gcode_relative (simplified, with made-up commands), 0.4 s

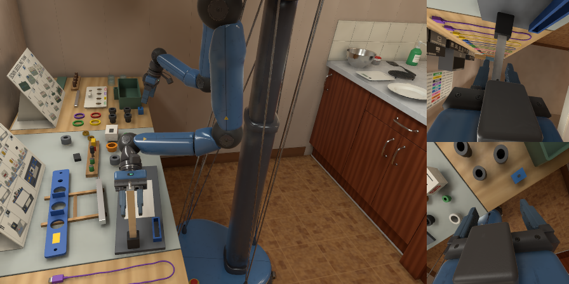R 378 -430 128, 26 3 -97, -16 -98 -8, 94. L 290 379 126, -18 84 -51, -98 -20 1, 37. Base. Camera 112 1088 813, -5 -85 -52, -100 1 8

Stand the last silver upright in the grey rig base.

T2 G91 G1 X13.9 Y-22.8 Z21.3 A-0.8 B-10.1 C7.3 S37.3
